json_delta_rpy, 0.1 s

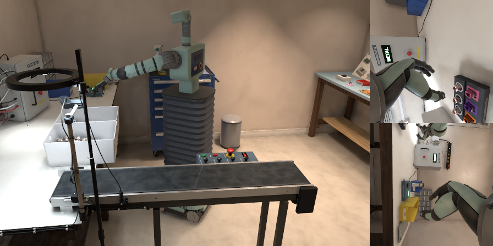R 487 -219 1146, 78 -16 -61, 44 83 35, 19, tips 13 17 105, 13 61 105, 5 37 62. L 577 315 1039, -13 61 -78, -99 -15 5, 53, tips 13 -6 104, 20 -72 106, 5 -72 106. Base. Camera -925 2041 1754, 38 -84 -39, -91 -42 1

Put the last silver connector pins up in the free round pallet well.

{"done": true}
